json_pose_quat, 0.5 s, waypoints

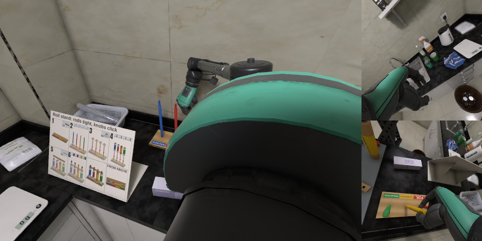R 296 -697 1022, -12 -32 -94, 34 87 -34, 3, tips 14 33 124, 16 59 125, 6 44 69, -10 40 60, -21 40 54. L 386 300 1253, -1 0 -100, -99 -14 1, 30, tips 15 -24 125, 24 -69 126, 6 -69 126, -10 -41 66, -21 -39 59. Base. Head -63 38. Camera 40 -77 1506, 35 -70 -62, -89 -45 0
{"right": {"position": [0.296, -0.697, 1.022], "rotation": [0.031, -0.183, -0.967, 0.172], "gripper": 0.003, "thumb": [0.014, 0.033, 0.124], "index": [0.016, 0.059, 0.125], "middle": [0.006, 0.044, 0.069], "ring": [-0.010, 0.040, 0.060], "little": [-0.021, 0.040, 0.054]}, "left": {"position": [0.386, 0.300, 1.253], "rotation": [0.001, 0.755, -0.656, -0.004], "gripper": 0.030, "thumb": [0.015, -0.024, 0.125], "index": [0.024, -0.069, 0.126], "middle": [0.006, -0.069, 0.126], "ring": [-0.010, -0.041, 0.066], "little": [-0.021, -0.039, 0.059]}, "base": [0.000, 0.000, 0.000], "head": [-1.101, 0.667]}

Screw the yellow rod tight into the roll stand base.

{"right": {"position": [0.296, -0.698, 1.022], "rotation": [0.119, -0.685, -0.707, 0.128], "gripper": 0.000, "thumb": [0.017, 0.044, 0.121], "index": [0.018, 0.048, 0.122], "middle": [0.006, 0.044, 0.064], "ring": [-0.010, 0.041, 0.056], "little": [-0.021, 0.041, 0.052]}, "left": {"ring": [-0.010, -0.041, 0.067], "little": [-0.022, -0.039, 0.059]}}
